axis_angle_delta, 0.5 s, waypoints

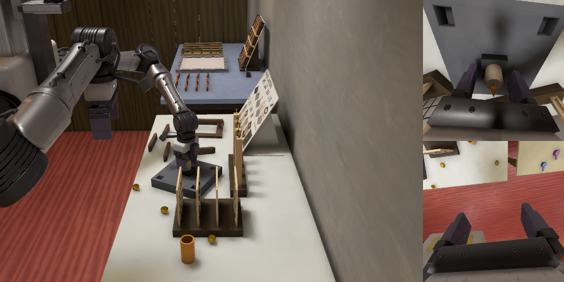R 320 -228 491, 0 0 -100, 9 -100 0, 94. L 441 304 82, -2 1 -100, 54 84 0, 58. Base. Camera 576 -1031 854, -3 89 -45, 100 2 -2

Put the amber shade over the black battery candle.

right position: 0.0 0.0 0.0
left position: 0.3 -2.9 9.1; rotation: -0.32 0.90 -0.30 0.2
